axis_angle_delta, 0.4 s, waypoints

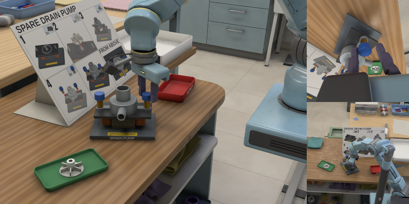R 421 366 107, 1 -1 -100, -94 35 -1, 37. Camera -48 1151 547, 43 -78 -46, -87 -49 1

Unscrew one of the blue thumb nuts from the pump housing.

position: -0.4 -0.1 -0.1; rotation: 0.00 0.00 -1.00 8.0; gripper: 0.0
